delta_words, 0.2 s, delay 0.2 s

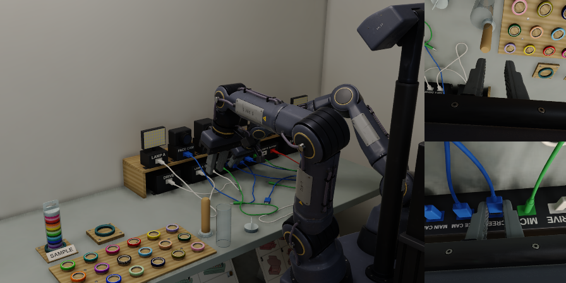R 85 741 1841, -37 80 47, -78 0 -62, 19. L 10 546 1321, -18 95 25, -80 0 -61, 25. Base. Camera 1593, 0 34 94, 100 0 0

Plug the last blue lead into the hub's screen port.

R left 6 away 8 close 19 L right 0 B500500500
